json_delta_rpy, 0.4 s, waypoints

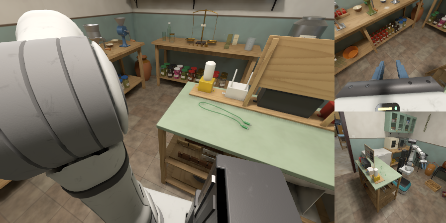R 436 -381 1132, 52 -53 -66, -71 -70 0, 33. Base. Head -75 40. Camera -54 68 1369, 20 -74 -64, -97 -26 0

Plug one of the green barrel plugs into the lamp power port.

{"arm": {"position": {"x": -115.6, "y": -34.1, "z": -31.5}, "rotation": {"roll": 8.7, "pitch": 3.1, "yaw": -21.8}}, "base": {"forward": 0.4, "left": 0.0, "turn_left": 0.0}, "head": {"pan": 0.2, "tilt": 0.0}}
